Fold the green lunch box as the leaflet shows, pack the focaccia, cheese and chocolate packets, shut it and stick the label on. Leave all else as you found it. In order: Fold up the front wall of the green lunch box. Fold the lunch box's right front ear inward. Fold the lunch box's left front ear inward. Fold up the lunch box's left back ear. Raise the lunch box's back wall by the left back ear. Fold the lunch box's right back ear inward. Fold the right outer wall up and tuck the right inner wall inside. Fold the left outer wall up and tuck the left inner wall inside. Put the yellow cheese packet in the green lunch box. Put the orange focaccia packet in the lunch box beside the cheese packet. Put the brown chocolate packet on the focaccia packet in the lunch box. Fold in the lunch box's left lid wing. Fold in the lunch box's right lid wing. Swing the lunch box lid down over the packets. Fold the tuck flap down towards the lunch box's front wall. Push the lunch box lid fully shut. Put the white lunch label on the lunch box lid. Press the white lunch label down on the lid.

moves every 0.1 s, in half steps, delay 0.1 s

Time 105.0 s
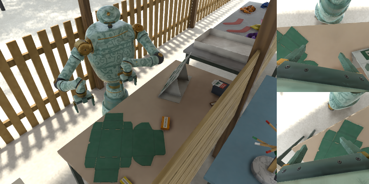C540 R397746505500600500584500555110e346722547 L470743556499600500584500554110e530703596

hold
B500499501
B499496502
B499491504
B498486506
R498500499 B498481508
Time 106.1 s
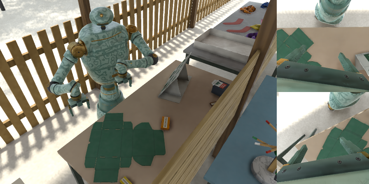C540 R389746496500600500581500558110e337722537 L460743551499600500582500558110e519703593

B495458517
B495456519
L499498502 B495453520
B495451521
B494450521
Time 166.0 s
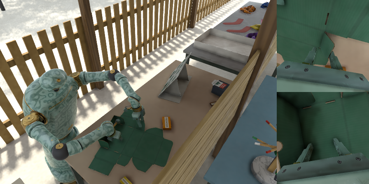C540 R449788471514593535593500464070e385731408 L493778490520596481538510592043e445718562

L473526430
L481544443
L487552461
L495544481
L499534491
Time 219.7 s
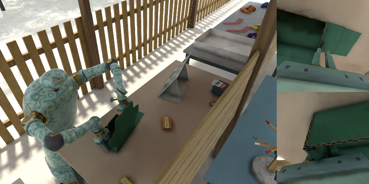C540 R439787449535589473547508588035e382710409 L467768505512599493548501588016e441703578

R498538484477500500500
R499538487482500497500
hold
R500538489488500493500
hold
hold
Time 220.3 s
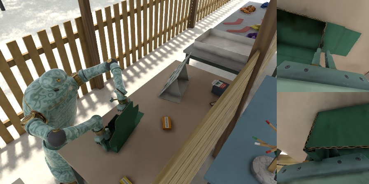C540 R438787448532588465546518587035e384708413 L467768505512599493548501588016e441703578

R502536494495500490497 L523502535500490500500
R503534497501500487496 L544502570500480500534
R505534498503502486497 L552514587499480502500
R505532498506502485500 L546530580497486503500
R503532497503502486497 L541550571494492504500
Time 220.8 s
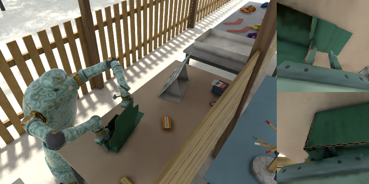C540 R439787449534589471547511588029e383709410 L473769516513599494539501592050e441704587

R504534495501502487500 L538564568490496503500
R502534494497502490497 L535572565490498503500
L531570559490500503500
R501534492492502493497 L521546536
L510518512497500501500
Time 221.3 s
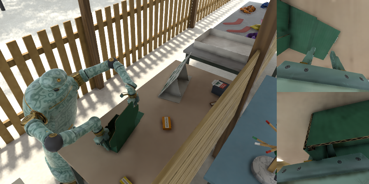C540 R439787450538590476547504588023e381711407 L482784534510599486535510593050e439715602

R500534489492502493497
hold
R499534491494502493497 L501502498
L501502498
L501504498
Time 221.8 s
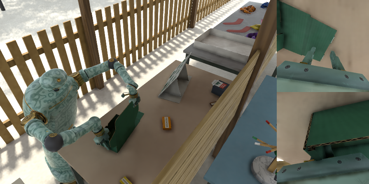C540 R439787450538590476547504588014e381711408 L483786536509598485535511593050e439717603

R501536492 L500520494502502501500
R501538492 L498534489502504501500
L496528483502504501500
L494512483
L491510479
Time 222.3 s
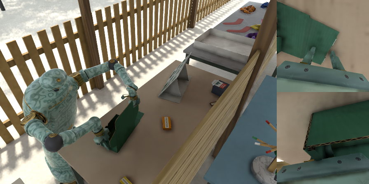C540 R439787450537590476547503588014e381711407 L483790535509599486537510593051e440718601

R502538490 L490510477
L490510477
L489508474
hold
R503538493490500492500
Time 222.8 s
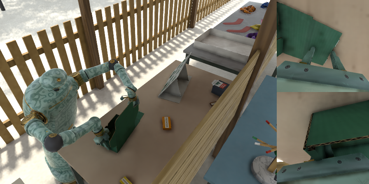C540 R439787450537590477547503588014e381711407 L482790533511599488537507593053e441718599

hold
hold
R503538493 L490502481
L490496481
L490488481
L489480479
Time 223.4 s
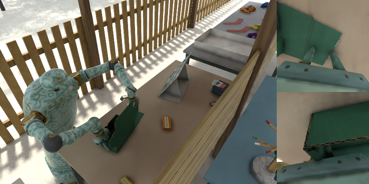C540 R439787449538590477546503589014e380711407 L482789532511599488537507593053e441717599

L488476476
L487472473
L485466471
L482464468
L477462459
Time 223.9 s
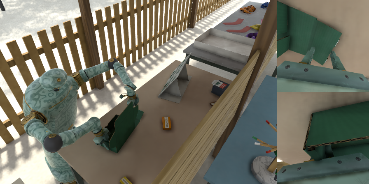C540 R439787449538590477546503589014e380711407 L481782531511599488537507593053e440714599

L476464452494500504488
L473472449491500507500
L477484455486500508484
L495496492484496507500
L518504531483492506500
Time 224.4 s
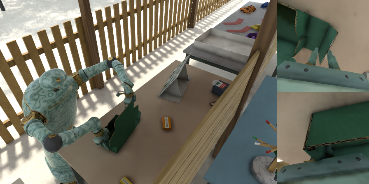C540 R439787449538590477547503588014e380711407 L475771521509598484537512592031e440710596

L529502554481490505500
L530498556479490505478
L527506551479490505500
L528518545478488507500e479528550
L528524543478488507500e478528545
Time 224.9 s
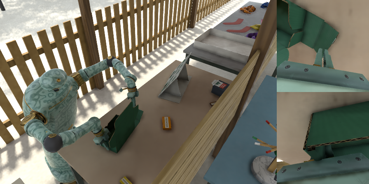C540 R439787449538590477547503588014e380711407 L481771533507595469529527592007e436716609

L528528543478490507500
L525542535480490507500
L518556526483492506500
L510544512490496505500
L507518505
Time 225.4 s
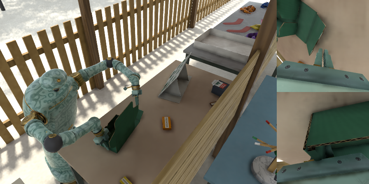C540 R439787449538590477547503588014e380711407 L486780543505588453519546587007e431724618

hold
L503504499500500500500
hold
hold
hold
